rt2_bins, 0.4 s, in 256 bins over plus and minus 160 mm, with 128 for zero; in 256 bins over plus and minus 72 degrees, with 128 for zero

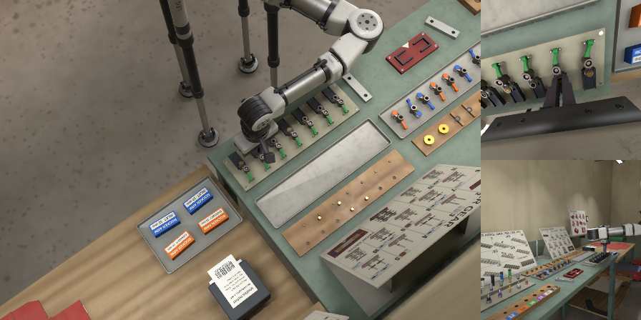R 628 -124 894, -1 0 -100, 22 -97 0, 7. Base. Camera 1161 -326 2236, -36 10 -93, 40 92 -5

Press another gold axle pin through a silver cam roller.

0 128 128 128 128 128 128 204 128 128 128
